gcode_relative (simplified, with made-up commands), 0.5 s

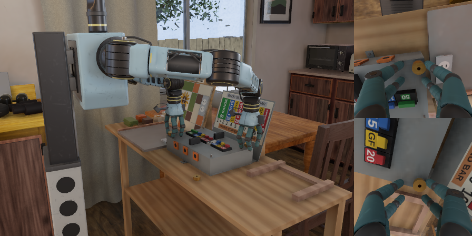R 557 -166 82, 0 0 -100, 91 41 0, 41, tips 19 -25 131, 19 32 132, -19 26 131, -19 -25 131. L 366 108 80, 0 0 -100, 3 100 0, 38, tips 20 29 132, 19 -25 131, -19 -25 131, -19 26 131. Base. Camera -148 -1078 497, 39 88 -26, 91 -41 -2

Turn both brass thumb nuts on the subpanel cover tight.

T1 G91 G1 X-6.2 Y49.4 Z0.2 A0.0 B0.0 C0.0 S33.6
T1 M100 (thumb) -0.5 1.7 0.1
T1 M100 (index) 0.0 0.0 0.6
T1 M100 (middle) 0.0 3.1 0.6
T2 G91 G1 X-48.0 Y14.9 Z-0.1 A0.1 B0.0 C0.0 S34.2
T2 M100 (thumb) -0.6 -0.3 -0.1
T2 M100 (ring) 0.0 2.2 0.2
M100 (base) 0.1 -0.6 -0.2
